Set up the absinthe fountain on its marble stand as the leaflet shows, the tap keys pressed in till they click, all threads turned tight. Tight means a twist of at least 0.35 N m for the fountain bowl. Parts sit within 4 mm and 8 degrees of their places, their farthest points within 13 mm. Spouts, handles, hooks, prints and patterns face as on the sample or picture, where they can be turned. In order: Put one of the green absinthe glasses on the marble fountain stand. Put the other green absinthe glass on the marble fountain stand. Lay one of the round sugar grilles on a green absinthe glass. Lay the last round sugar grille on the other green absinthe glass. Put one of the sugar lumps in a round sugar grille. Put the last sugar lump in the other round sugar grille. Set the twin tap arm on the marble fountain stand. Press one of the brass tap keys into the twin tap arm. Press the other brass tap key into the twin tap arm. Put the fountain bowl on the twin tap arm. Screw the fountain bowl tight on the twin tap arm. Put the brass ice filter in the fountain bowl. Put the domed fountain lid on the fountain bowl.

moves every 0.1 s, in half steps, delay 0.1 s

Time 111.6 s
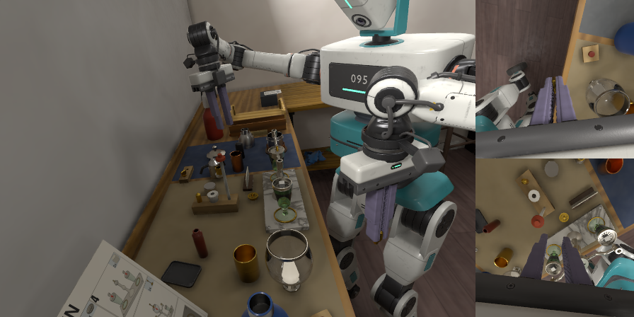C528 R477580455507599492576500565027e492541527 L548601345500600500404500473006e614550313

R447548544496536498500
R447550544498536499500
R447548544497536501500
R445548543496536500500
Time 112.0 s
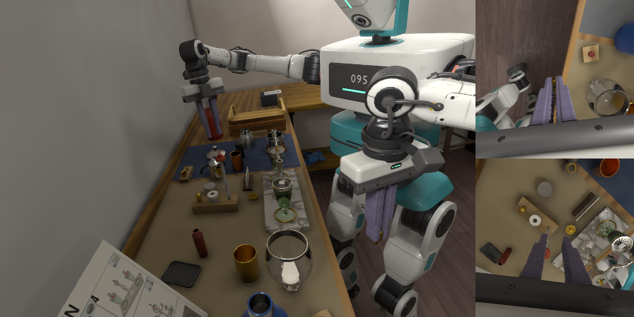C528 R465591464506599488591500541027e496546536 L548601345500600500404500473006e614550313

R447548544496536500500
R447548544497536501500
R447548544497536501500e516506520
R445548543496536500500
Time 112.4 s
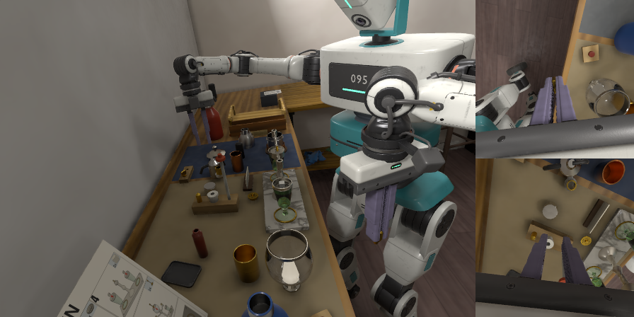C528 R453602474502599483599500514027e499551541 L548601345500600500404500473006e614550313

R445548543495534502500
R446550546497536501500
R446548546497536501500
R445548543496536503500
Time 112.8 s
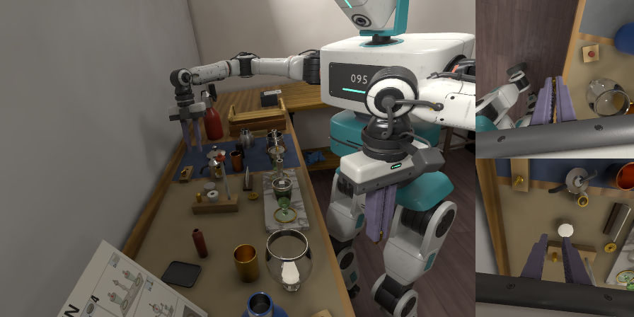C528 R441613484498598480599499486027e501553544 L548601345500600500404500473006e614550313

R444548545496536503500
R444548545496536503500
R444548545495536504500
R444548545495536504500
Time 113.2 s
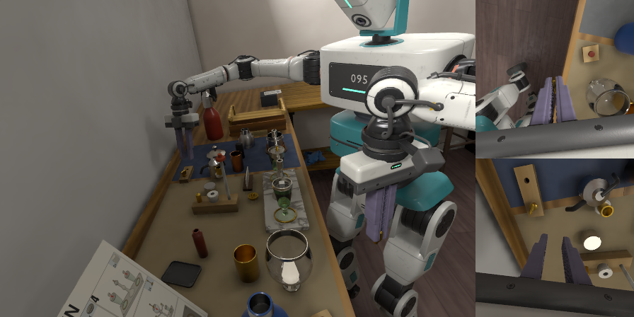C528 R428624494491597479591499459027e501555543 L548601345500600500404500473006e614550313

R449544543498534504500
R470528527499520502500
R489508508
hold
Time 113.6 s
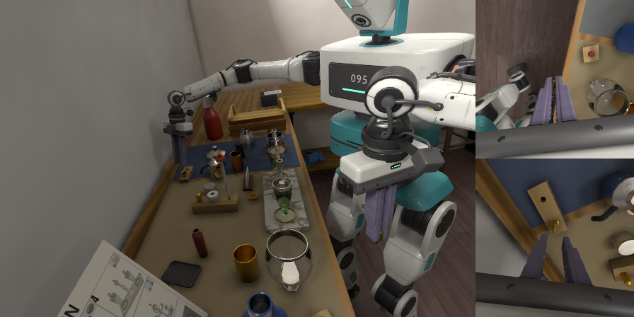C528 R418633502485597479580499439027e499558541 L548601345500600500404500473006e614550313

hold
hold
hold
R504520502502490501500
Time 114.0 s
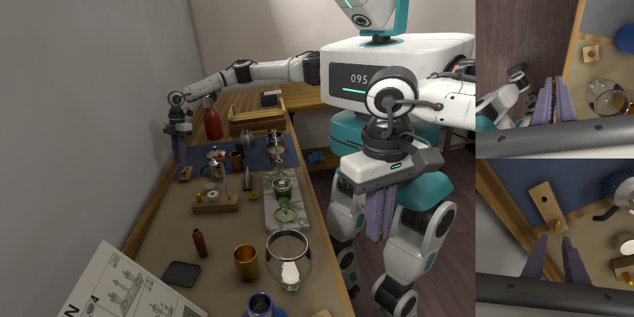C528 R418633502485597479580500440027e499558541 L548601345500600500404500473006e614550313

R505542503502480501500
R502550501500482500500
R499548502500490500491
R500538500
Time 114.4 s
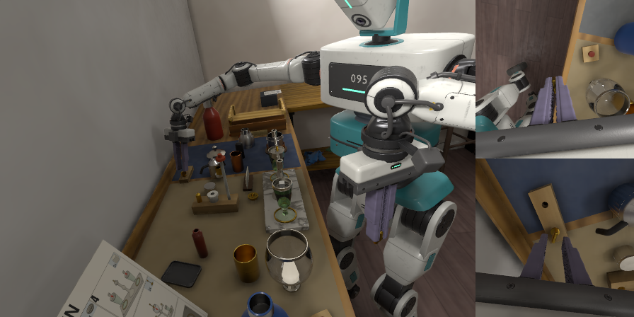C528 R419641503487597478586500449027e498560540 L548601345500600500404500473006e614550313

R502528501
R502514501
R500504500
hold
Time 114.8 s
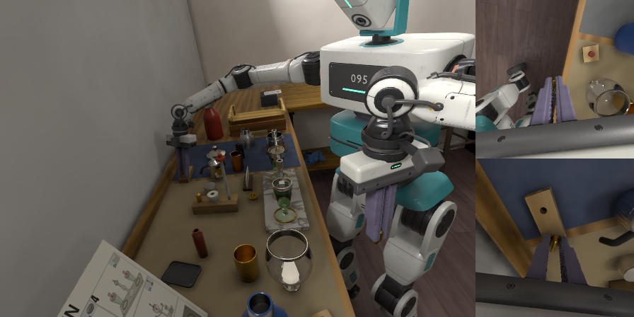C528 R419646503487597478586500449018e497562539 L548601345500600500404500473006e614550313

R500500500500500500483
hold
hold
hold
